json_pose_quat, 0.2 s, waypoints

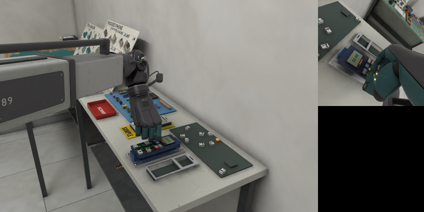R 636 125 43, 4 9 -99, -31 -95 -10, 0, tips 18 34 104, 19 60 104, 6 34 81, -8 30 73, -18 31 65. Base. Camera 176 -379 479, 63 64 -43, 72 -70 1
{"arm": {"position": [0.636, 0.125, 0.043], "rotation": [0.049, -0.986, 0.158, -0.013], "gripper": 0.000, "thumb": [0.018, 0.034, 0.104], "index": [0.019, 0.060, 0.104], "middle": [0.006, 0.034, 0.081], "ring": [-0.008, 0.030, 0.073], "little": [-0.018, 0.031, 0.065]}, "base": [0.000, 0.000, 0.000]}

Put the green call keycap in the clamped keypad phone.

{"arm": {"position": [0.637, 0.125, 0.043], "rotation": [0.049, -0.987, 0.155, -0.017], "thumb": [0.018, 0.038, 0.102], "index": [0.020, 0.056, 0.103], "middle": [0.006, 0.034, 0.080], "ring": [-0.008, 0.030, 0.071], "little": [-0.017, 0.031, 0.065]}}
